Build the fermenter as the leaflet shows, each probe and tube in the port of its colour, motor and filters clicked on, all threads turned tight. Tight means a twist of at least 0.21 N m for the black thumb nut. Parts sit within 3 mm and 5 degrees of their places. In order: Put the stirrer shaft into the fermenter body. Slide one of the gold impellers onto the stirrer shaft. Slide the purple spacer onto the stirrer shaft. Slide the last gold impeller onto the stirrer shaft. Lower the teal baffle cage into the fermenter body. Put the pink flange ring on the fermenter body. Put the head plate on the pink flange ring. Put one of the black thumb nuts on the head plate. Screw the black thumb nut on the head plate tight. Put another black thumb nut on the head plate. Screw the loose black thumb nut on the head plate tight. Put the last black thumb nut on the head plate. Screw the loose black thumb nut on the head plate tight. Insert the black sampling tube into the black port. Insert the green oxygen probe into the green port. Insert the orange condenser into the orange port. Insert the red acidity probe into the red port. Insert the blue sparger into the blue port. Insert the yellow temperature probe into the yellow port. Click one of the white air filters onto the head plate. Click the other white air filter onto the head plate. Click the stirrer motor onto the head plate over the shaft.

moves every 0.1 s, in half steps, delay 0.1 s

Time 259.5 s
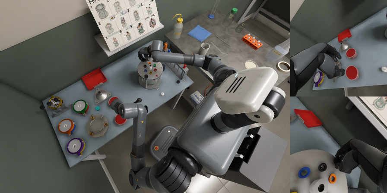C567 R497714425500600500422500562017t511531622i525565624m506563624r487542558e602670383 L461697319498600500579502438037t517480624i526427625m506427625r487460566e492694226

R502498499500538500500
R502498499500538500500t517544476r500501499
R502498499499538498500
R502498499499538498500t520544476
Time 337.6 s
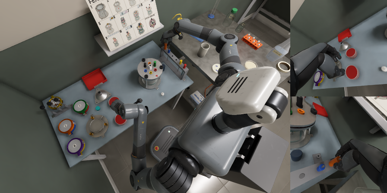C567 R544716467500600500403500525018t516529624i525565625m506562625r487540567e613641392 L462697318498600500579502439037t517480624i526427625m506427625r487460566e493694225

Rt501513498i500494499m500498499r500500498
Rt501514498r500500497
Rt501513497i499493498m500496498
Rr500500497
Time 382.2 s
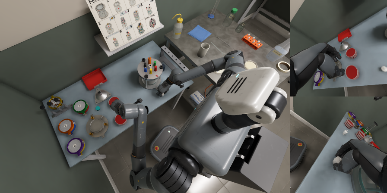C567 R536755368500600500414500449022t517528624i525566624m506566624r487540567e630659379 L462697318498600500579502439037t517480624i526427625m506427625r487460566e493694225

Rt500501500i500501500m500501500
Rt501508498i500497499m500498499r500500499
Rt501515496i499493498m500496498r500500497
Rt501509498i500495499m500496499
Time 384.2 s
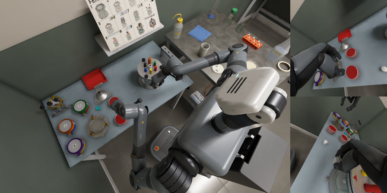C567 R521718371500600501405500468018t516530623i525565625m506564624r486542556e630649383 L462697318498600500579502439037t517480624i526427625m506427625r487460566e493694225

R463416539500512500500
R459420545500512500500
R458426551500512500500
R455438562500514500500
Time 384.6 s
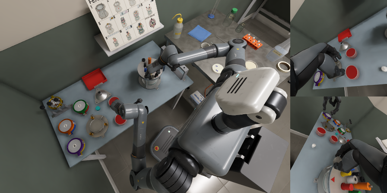C567 R512699379500600500403500477018t516530623i525565625m506564624r486542556e625644387 L462697318498600500579502439037t517480624i526427625m506427625r487460566e493694225

R455456569500514500500
R460488570500512500500
R470518567500510500500t502514496i499492498m500493497r500501500
R481534546501508502500t502516496i499491498m500492497
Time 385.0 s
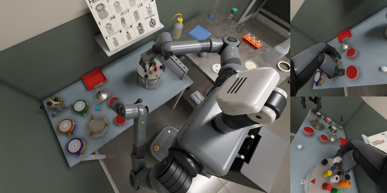C567 R503690394500600500401500487018t516530623i525565625m506564624r486542556e615645390 L462697318498600500579502439037t517480624i526427625m506427625r487460566e493694225

R491534524t503518494i499490497m500491496
R499522510
hold
Rt502518494
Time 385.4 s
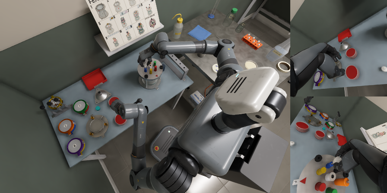C567 R500697401500600500400500491018t517530623i525565625m506564624r486543556e612649390 L462697318498600500579502439037t517480624i526427625m506427625r487460566e493694225

hold
hold
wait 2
R503508498
R504516500499502503500
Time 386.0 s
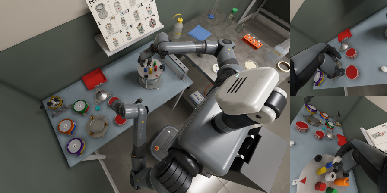C567 R500697401500600500400500491017t517530623i525565625m506564624r486543556e612649390 L462697318498600500579502439037t517480624i526427625m506427625r487460566e493694225

R503520501
R503518501
R502512499
hold
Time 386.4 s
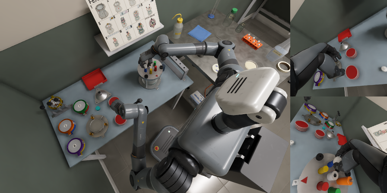C567 R501701401498600500400498491017t517530623i525565625m506564624r486543556e614650390 L462697318498600500579502439037t517480624i526427625m506427625r487460566e493694225

hold
hold
R500508500t504530488i499484494m500486494r500499501
R500516500t506543477i498476490m500479489
R500522500t507544476i498476490m500478489
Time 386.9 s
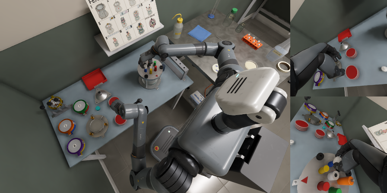C567 R501702401498600500400498491017t517530623i525564624m506563624r486543556e614651389 L462697318498600500579502439037t517480624i526427625m506427625r487460566e493694225

R500530500t507544476i498476490
R500538500r500501499
R500542500t507544475
R501544502
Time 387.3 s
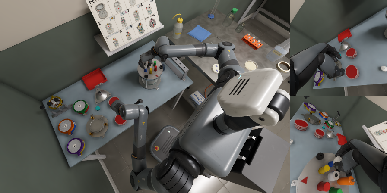C567 R501702401497600501400497492016t516531623i525564624m506563624r486542557e613652389 L462696317498600500579502439037t517480624i526427625m506427625r487460566e493694225

R501542502
R498528501
R498512501
R500498500 L494502506
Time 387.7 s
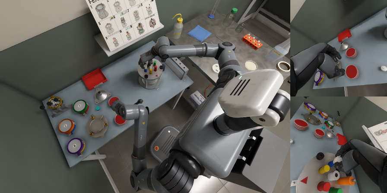C567 R501702400497600501400497492015t516532623i525564624m506563624r486543556e613652389 L462696317498600501579502439037t517480624i526427625m506427625r487460566e493694225

R500486500
R500486500
R502490499t506539481i498479492m500480491
Rt505532486i499482494m500484493 L502498499
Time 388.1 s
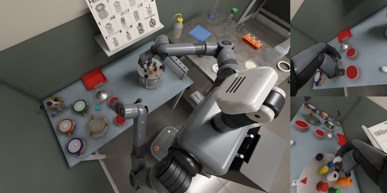C567 R501700401499600500400499491016t516532623i525564624m506564624r486543556e613651390 L461697318498600500579501439037t517480624i526427625m506427625r487460566e493694225

hold
hold
hold
hold
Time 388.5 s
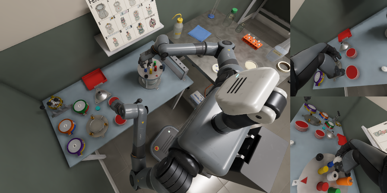C567 R501700401498600500400498491016t516531623i525564625m506564624r486543556e613650390 L461697318498600500579502439037t517480624i526427625m506427625r487460566e493694225

hold
R500506500
R500514500
R500512500
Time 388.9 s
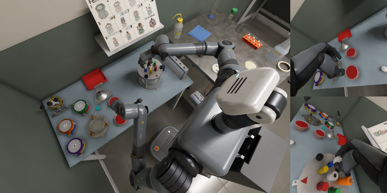C567 R501700400498600500400498491016t516531623i525564625m506564624r486543556e613651390 L462697318498600500579502439037t517480624i526427625m506427625r487460566e493694225

hold
R502502499t506535484i498481493m500482492
Rt505533486i499482494m500483493
hold
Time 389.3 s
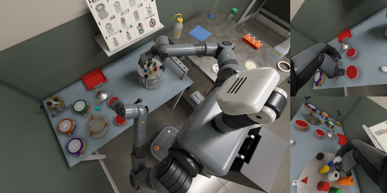C567 R501702400498600500400498491016t516531623i525564625m506564624r486543556e613651389 L462697318498600500579502439037t517480624i526427625m506427625r487460566e493694225

Rt504525491i499487496m500487495
Rt501509498i500495499m500496499
Rt500500499i500501500m500501500
Rt500499500i500502500
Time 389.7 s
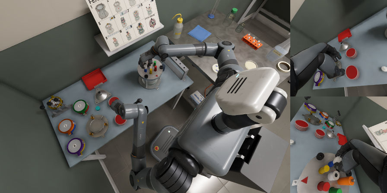C567 R501702400498600500400498491018t516530623i525564625m506564625r486543556e614651389 L462697318498600500579502439037t517480624i526427625m506427625r487460566e493694225

Rt500499500i500502500m500502500
Rt500499500i500502500m500502500
Rt500494500i501505500m500506500r500499502
Rt501492500i501507500m500509500r500499505
Rt501494500i500505500m500506500
